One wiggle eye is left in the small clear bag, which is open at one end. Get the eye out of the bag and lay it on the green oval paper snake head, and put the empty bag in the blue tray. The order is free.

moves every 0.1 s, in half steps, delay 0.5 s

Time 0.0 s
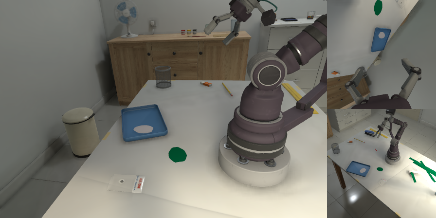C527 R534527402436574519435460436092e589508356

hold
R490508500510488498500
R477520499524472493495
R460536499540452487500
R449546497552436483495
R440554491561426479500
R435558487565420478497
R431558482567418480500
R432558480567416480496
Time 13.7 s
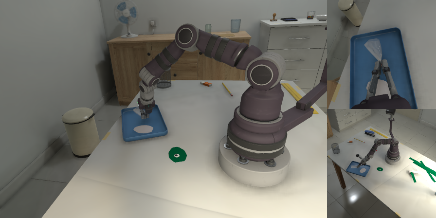C527 R478595424484582555596500529006e515523386

R500496500500500500520
R502472496
R503442490500500500540
R504416485497500500500
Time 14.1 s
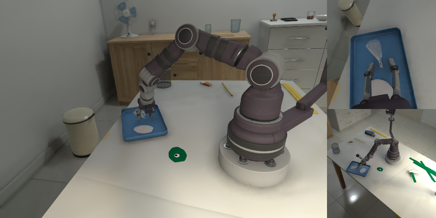C527 R478595424484582555596500529039e515523386

R506406484496500498540
R506414484494500499534
R505430487
R503456490497500500500
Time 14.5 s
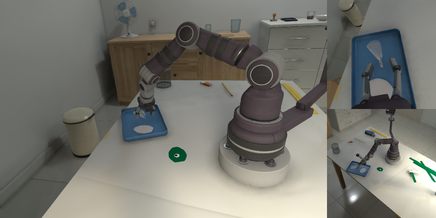C527 R478592423484582555596500529046e515522386

hold
hold
hold
hold
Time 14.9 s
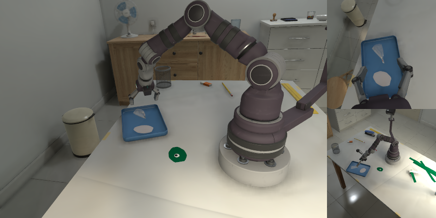C527 R479576421484583553596500529080e520511383

hold
hold
hold
hold
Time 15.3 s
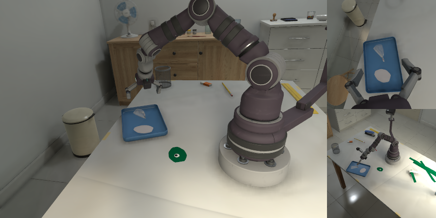C527 R479572420484584552596500529092e522508381

hold
hold
hold
hold
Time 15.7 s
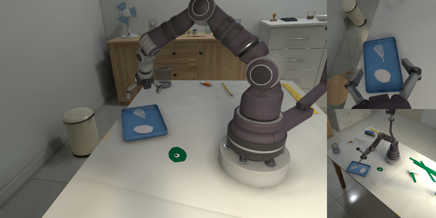C527 R479572420484584552596500529092e522508381

hold
hold
hold
hold
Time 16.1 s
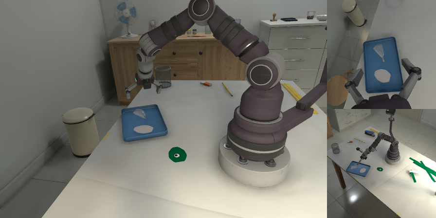C527 R479572420484584552596500529092e522508381

done
